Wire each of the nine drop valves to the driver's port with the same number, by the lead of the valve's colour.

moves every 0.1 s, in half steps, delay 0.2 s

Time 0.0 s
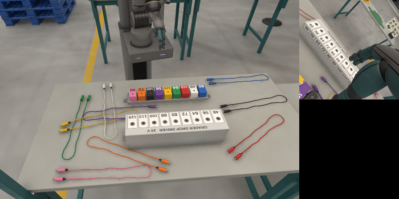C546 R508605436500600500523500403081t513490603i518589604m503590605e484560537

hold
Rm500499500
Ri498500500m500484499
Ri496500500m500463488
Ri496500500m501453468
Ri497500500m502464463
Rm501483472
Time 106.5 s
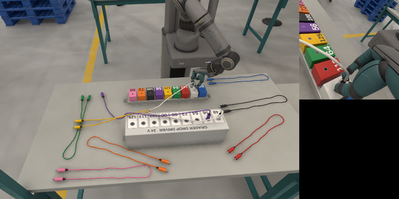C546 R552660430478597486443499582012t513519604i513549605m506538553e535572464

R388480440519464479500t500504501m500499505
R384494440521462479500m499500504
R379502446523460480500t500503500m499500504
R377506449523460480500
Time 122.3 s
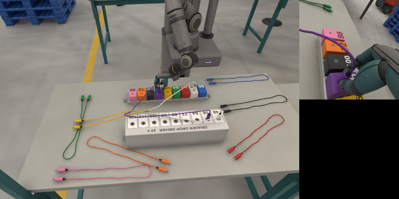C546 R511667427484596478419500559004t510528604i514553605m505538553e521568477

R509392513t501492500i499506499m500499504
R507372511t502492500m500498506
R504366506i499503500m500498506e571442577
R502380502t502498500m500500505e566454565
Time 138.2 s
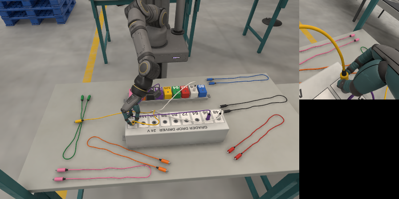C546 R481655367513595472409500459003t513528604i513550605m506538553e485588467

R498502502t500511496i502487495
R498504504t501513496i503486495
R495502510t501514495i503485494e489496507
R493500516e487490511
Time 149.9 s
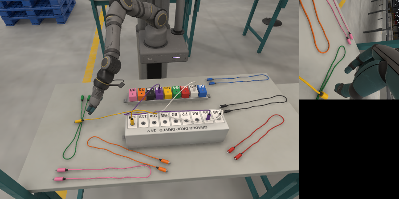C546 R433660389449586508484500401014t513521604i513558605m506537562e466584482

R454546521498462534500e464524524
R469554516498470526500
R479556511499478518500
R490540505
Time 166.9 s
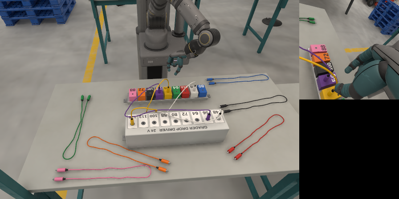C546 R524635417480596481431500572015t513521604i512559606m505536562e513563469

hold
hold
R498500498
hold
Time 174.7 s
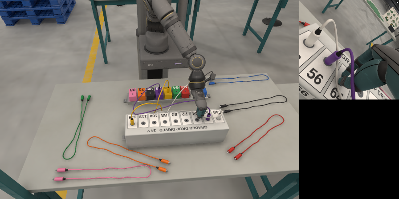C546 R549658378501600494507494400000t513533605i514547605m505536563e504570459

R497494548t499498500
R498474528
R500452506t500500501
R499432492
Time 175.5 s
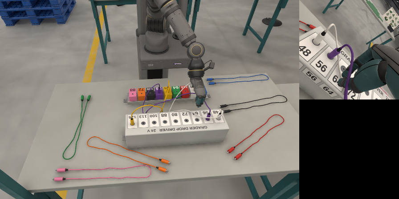C546 R549649387500600495507495400000t513532605i514547605m505536563e503562468

hold
hold
hold
hold
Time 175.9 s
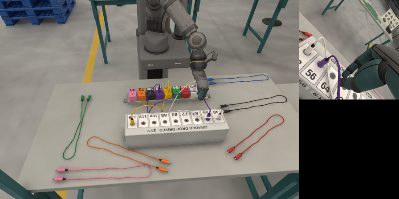C546 R549640386500600495507495400000t513532605i514547605m505536563e502560471

hold
R478504504500508504500t500494500i499506500
R453508511499518508500t500489500i499511500
R421514519501530514500
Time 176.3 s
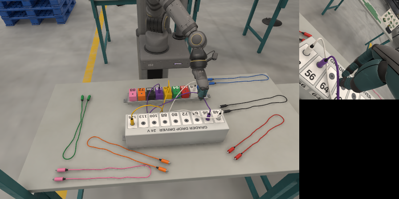C546 R549639386500600495506495400000t513531605i514548605m505536563e502560472

R398520525501538518500
R384522528503544520500
R378522530503546520500
R376522531505548520500t500499500
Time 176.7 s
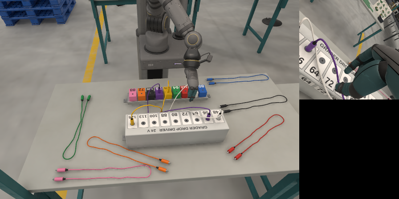C546 R535642390491600496489495401013t513522605i513557605m505536563e503558476

R376522531507548521500
R376524531509548521500
R376524529511546521500
R376524529511546521500
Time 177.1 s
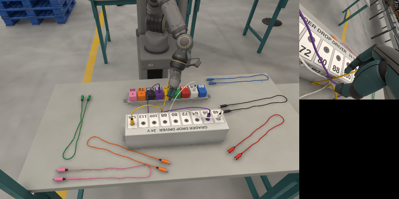C546 R516645395481598502465496406014t513521605i513558605m505536563e503557478

R376524527511546519500
R374524527513548519500
R374524527513548517500
R374524529515548517500
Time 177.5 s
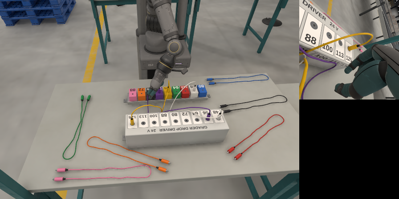C546 R496649399473595514444496418014t513521605i513558605m505536563e501558476

R374524529515546515500
R374524529517546515500
R374524527517546513500
R374524527519546513500
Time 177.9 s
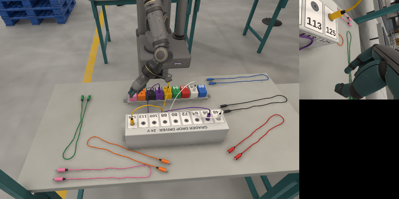C546 R479652404471592527427496432014t513521605i513558605m505536563e498560472

R374526527519546511500
R372524529519546511500
R372526529519546509500
R372524529520548507500
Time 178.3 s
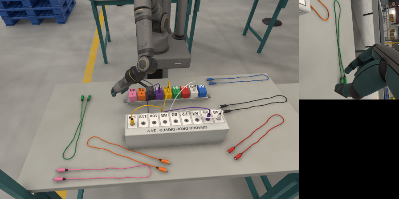C546 R457656409474586544411497454014t513521605i513558605m505536563e490568465

R372526529520546507500
R372526529520546505500
R372528529522546504500
R374536527522546504500
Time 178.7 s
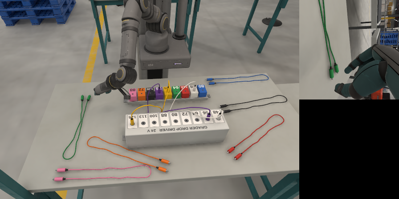C546 R438660414485580559403497478014t513521605i513558605m505536563e483578459

R382546528520544501500
R408556522516534501500
R437558518510522501500
R467542510
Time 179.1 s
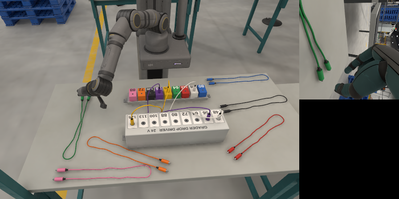C546 R422665418498573568400498499014t513521605i513558605m505536563e476591454

R486524503
hold
hold
hold
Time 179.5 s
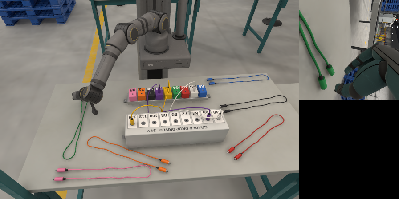C546 R416672420503571571400498506014t513521605i513558605m505536563e473605452

hold
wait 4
R501514510500502500500t500502500
R502530522502502500500t501506499i501495499m500500499
R502544532t500503500i500498500
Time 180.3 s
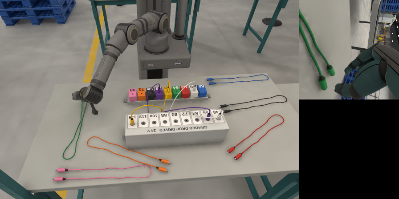C546 R416672420502571571400498506014t513521605i513558605m505536563e473605452

R501548536502502500500t500504499i500497499
R501548536t501509498i501492498m500500498
R502548534t500501500i499500500m500500501
R502540524t500505499i500496499m500500499
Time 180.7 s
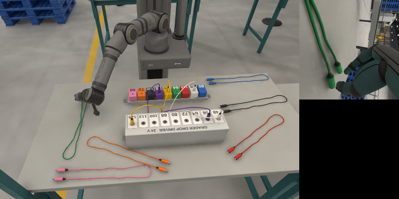C546 R416679425503570571400498507006t513527604i513553604m505536562e472605453

R501532514t499495501i499503501m500500501
R500520506
R500512502t500495501i500503501
Rt501496501
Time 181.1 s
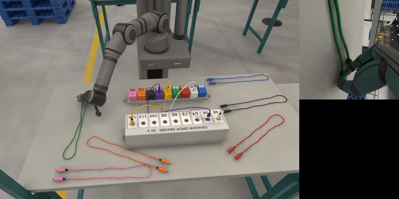C546 R417684428503570571400497507006t512527604i513553605m505536562e471606453

Rt502496501i500502501
Rt502500501i500500501
Rt502504501i500498501
Ri500497500
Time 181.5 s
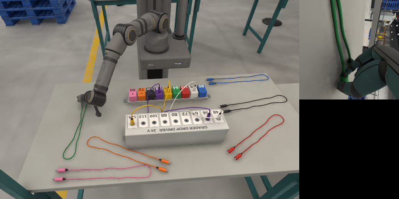C546 R416684428503570571400497507007t511526604i513553605m505536562e471607453

R502508502t502506500i501495500
Rt502508499i501494500
Rt502505499i501497499
Rt503511496i502490496m500500499
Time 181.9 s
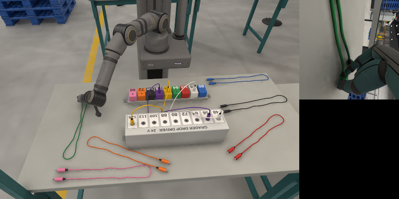C546 R416684428503570571400497507004t511528605i513552606m505536562e471607453

Rt503517493i503484493m500500497
Rt503518493i503481493
Ri503482493m500500497
Rm500500497
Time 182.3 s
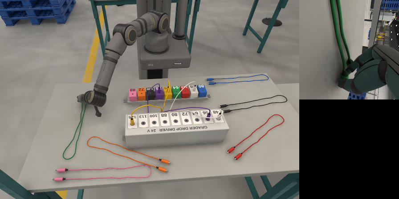C546 R416684428503570571400497507001t511531604i513552605m505537560e471607453

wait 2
R502502502m500500497
R502494502
R502482502
R502466500m500500498
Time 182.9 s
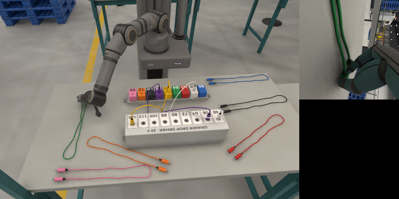C546 R416684428503570571400497507001t511531604i513552605m505537555e471606453

R500452500t502511496i503486495
R500448500t501506498i501491497m500501498
R500458500
Ri501491497
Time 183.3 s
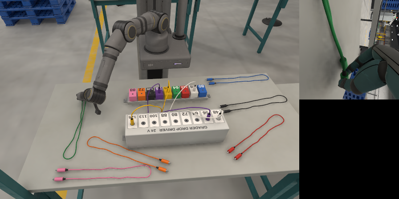C546 R417679428503570571400497507002t511530604i513551605m505537553e471602454

Rt501508498
hold
hold
hold
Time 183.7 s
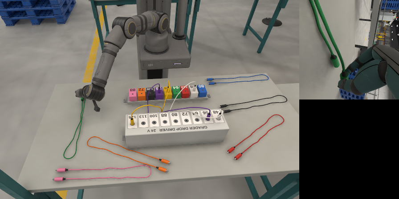C546 R417676429503570571400498507003t511529605i513551605m505538553e471599455

R502472500
R506444500496504502500
R516406501488510501500
R528382502480516503500
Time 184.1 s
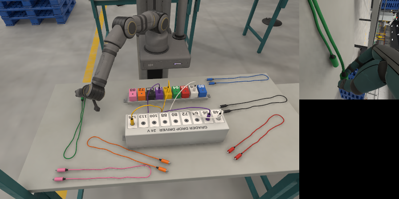C546 R417673428503570571400497507003t511529605i513551605m505538553e471597455

R542366503474522502500t502510497
R554364502472524504500t502512496i502489496
R566366503470526504500t502513496i502487496
R576372501472526506500t502515495i502486495
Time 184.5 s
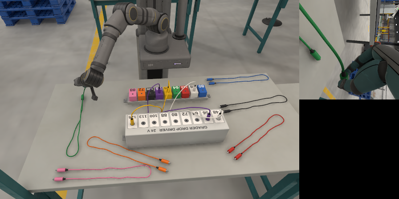C546 R421657428508577563401497515003t511529605i513551605m505538553e473586459

R588382502472526506500t502516494i502484494
R600394503471526508500t503518493i503483493
R614408502471524508500
R624424503471524510500
